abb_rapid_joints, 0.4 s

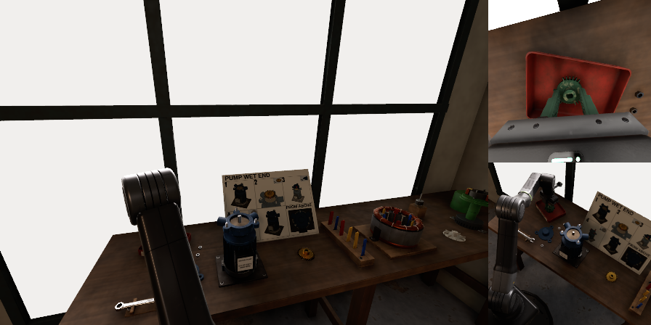R joints -30 50 56 0 74 29, 641 254 786, 0 0 -100, 1 -100 0, 37. Torso joints 264. Base. Camera -75 -8 1350, 95 -9 -30, -10 -100 0
MoveAbsJ [-29.5,50.0,56.2,0.0,73.8,29.2], vmax, fine, tool0;
g_MoveTo 37.4;
Set_torso [263.8];
Set_base [0.0,0.0,0.0];

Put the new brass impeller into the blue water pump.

MoveAbsJ [-29.3,46.4,51.7,-0.1,81.9,28.9], vmax, fine, tool0;
g_MoveTo 40.4;
